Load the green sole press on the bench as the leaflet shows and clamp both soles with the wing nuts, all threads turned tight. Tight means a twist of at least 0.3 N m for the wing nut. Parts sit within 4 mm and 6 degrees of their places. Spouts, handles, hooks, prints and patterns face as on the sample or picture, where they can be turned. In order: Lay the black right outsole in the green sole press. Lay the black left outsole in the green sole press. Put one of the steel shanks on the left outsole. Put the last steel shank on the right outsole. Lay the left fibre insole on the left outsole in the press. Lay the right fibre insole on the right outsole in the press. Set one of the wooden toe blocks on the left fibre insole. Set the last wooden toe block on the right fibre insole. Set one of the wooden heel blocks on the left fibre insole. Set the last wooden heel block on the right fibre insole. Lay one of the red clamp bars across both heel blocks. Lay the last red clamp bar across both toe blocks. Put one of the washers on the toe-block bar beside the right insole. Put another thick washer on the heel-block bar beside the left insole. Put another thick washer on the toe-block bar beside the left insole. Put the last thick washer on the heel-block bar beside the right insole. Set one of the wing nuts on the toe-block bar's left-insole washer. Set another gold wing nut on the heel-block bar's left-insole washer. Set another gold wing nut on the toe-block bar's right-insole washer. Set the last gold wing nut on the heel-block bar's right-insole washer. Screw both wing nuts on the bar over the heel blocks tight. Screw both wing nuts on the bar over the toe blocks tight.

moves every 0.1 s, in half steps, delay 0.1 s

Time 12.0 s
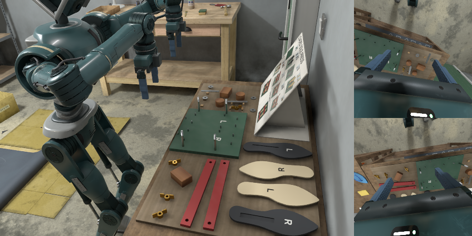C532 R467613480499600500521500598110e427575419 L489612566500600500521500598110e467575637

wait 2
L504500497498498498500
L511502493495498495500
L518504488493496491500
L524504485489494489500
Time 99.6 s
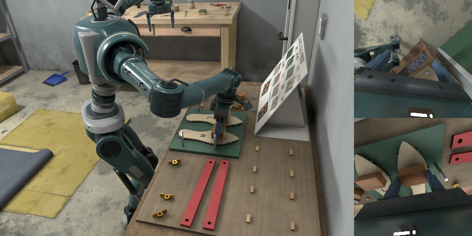C532 R523666489482598505471499404065e483597433 L470612655500600500598500522110e408587686

R500508500500502500500
R500510500
R500512500500502500500
R500512500
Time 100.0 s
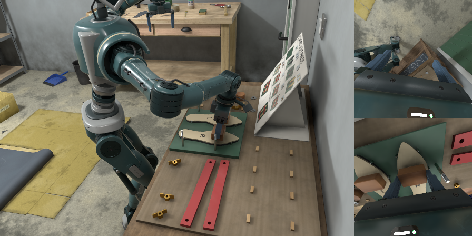C532 R523668489482598505470499405065e483597433 L470612655500600500598500522110e408587686

R500512500
R500508500
R500500500
hold
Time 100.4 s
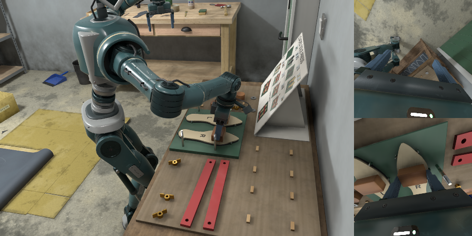C532 R523669489482598505470499405065e483597433 L470612655500600500598500522110e408587686

hold
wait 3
R500500500500500500511
hold
hold
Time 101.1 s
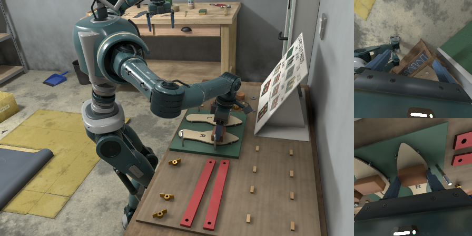C532 R523669489482598505470499405073e483597433 L470612655500600500598500522110e408587686

hold
R500498500
R500488500
R500474500
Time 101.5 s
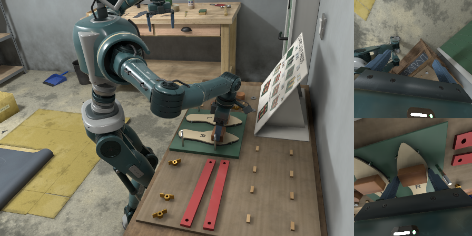C532 R523668489482598505470499405076e483597433 L470612655500600500598500522110e408587686

R499454508
R500440518498500498500
R503448545499502496500
R505466573499502496500
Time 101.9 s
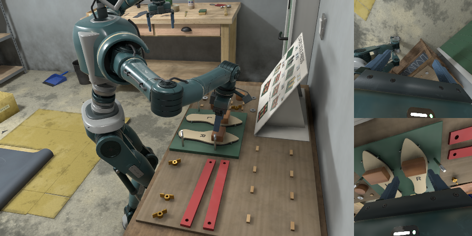C532 R524657494484599504469499405076e485597434 L470612655500600500598500522110e408587686

R506486597497502494500
R508496614497502492500
R507500620497504492500
R508502618499504492500e578518586
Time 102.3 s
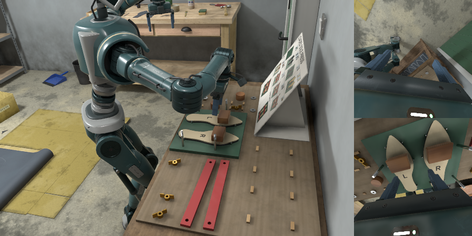C532 R525655521490599502467499406076e501602447 L470612655500600500598500522110e408587686

R507512620499504492500e571516592
R508526618497502492500
R508546612497502492500
R508558600499504492500
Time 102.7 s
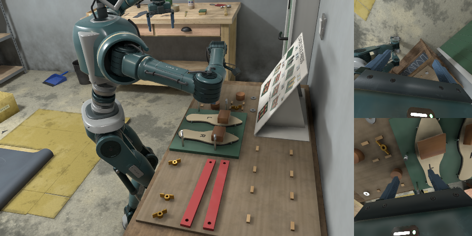C532 R527661543496600500466498406076e515607470 L470612655500600500598500522110e408587686

R505550575501502494500
R502534547500500496500
R501518520
hold
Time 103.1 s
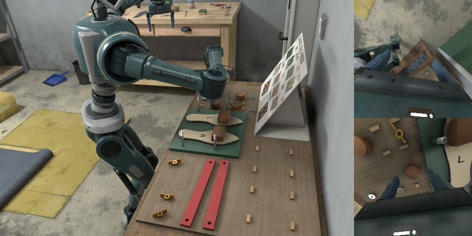C532 R527669555499600499465499406076e518612481 L470612655500600500598500522110e408587686

R500502500
hold
R500500500500500500478
R500506498
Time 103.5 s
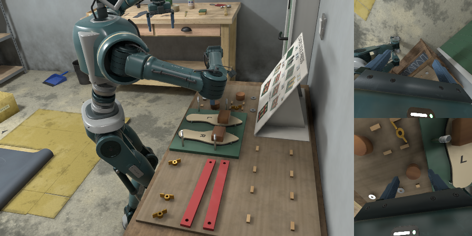C532 R527669555499600500465499406069e518612481 L470612655500600500598500522110e408587686

R500514498
R500524498
R500530500
R500526500
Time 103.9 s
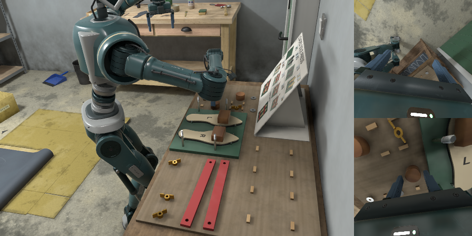C532 R527674555499600500465499406054e518614481 L470612655500600500598500522110e408587686

R500516500
hold
hold
hold
R500500500500500500476
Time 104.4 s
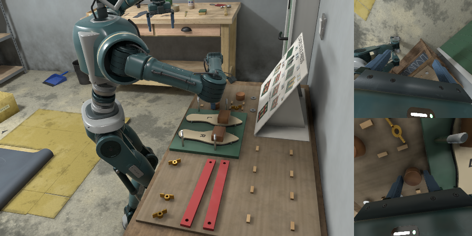C532 R527676555499600500465499406054e518615481 L470612655500600500598500522110e408587686

hold
hold
hold
hold
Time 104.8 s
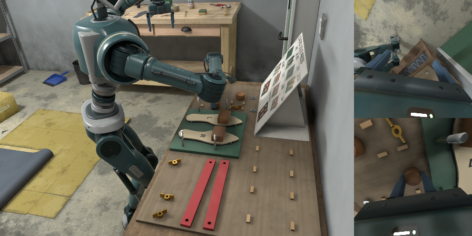C532 R527676555499600500465499406040e518615481 L470612655500600500598500522110e408587686

hold
R500494500
R500480500
R500460500
R500438498
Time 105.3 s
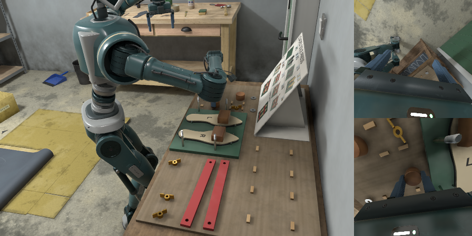C532 R527671555499600500465499406040e518613481 L470612655500600500598500522110e408587686

R495424493
R484418484
R466424464500498500500
R445438439500494500500e484464437
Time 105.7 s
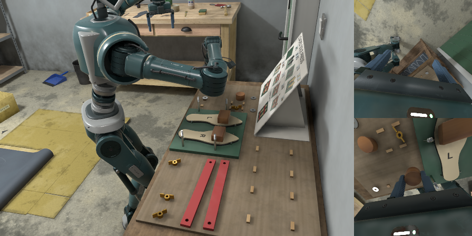C532 R524654551499600500465500406040e518606476 L470612655500600500598500522110e408587686

R429458421500494500500
R420486411498494502500
R428512418498494502500
R443536439500496502500
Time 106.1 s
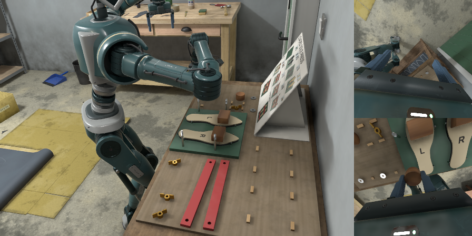C532 R508650533500600500470500405040e510602458 L470612655500600500598500522110e408587686

R465554461500496502500
R484566482
R495562495
R500546500
